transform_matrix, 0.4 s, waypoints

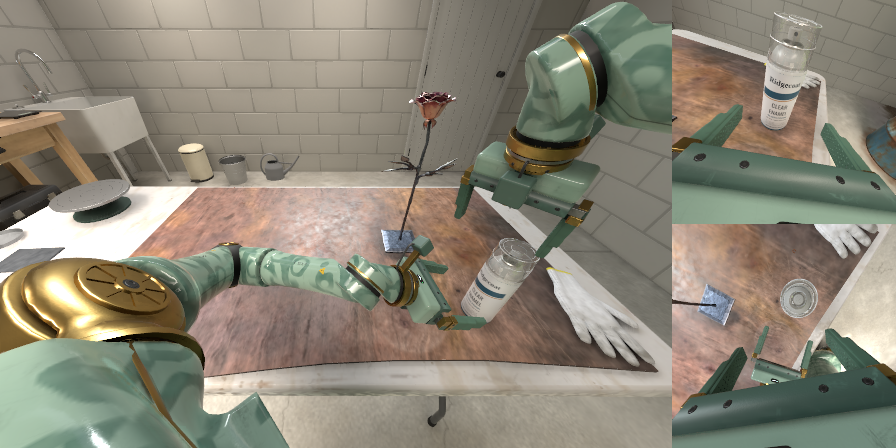R 574 75 1003, 20 -2 -98, -9 -100 0, 110. L 550 79 850, 75 -55 -36, -59 -81 0, 110. Camera 201 61 1226, 55 56 -62, 71 -71 0
right matrix: 0.976 -0.087 0.201 0.574 -0.085 -0.996 -0.020 0.075 0.202 0.002 -0.979 1.003; gripper: 0.110
left matrix: 0.296 -0.586 0.754 0.550 -0.211 -0.810 -0.547 0.079 0.932 0.003 -0.363 0.850; gripper: 0.110

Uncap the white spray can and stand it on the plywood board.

right matrix: 0.979 -0.082 0.187 0.574 -0.080 -0.997 -0.015 0.074 0.188 0.000 -0.982 1.003
left matrix: 0.296 -0.586 0.754 0.570 -0.211 -0.810 -0.547 0.067 0.932 0.003 -0.363 0.844
